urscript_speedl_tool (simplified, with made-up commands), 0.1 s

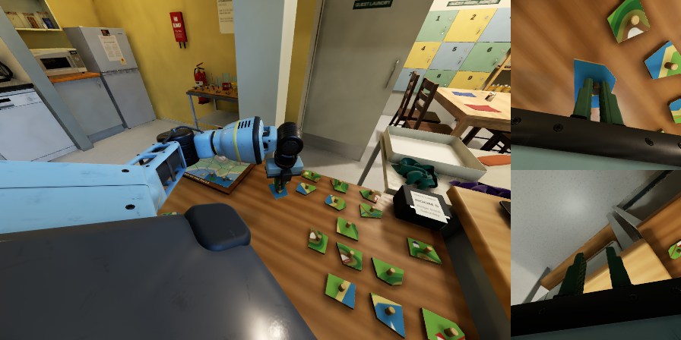R 427 272 -237, 0 100 0, -56 0 83, 30. L 87 422 452, -2 98 17, 99 0 13, 12. Base. Head 56 38. Camera 513, 0 61 79, 100 0 0

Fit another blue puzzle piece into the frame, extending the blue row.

right: speedl(in_tool([0.000, 0.000, 0.000, 0.00, 0.00, 0.00]), a=5)
right: rq_move(186)
left: speedl(in_tool([0.173, -0.221, 0.032, 0.06, -0.05, -0.53]), a=5)
left: rq_move(255)
set_base([0.000, 0.000, 0.00])
set_head([0.00, 0.00])
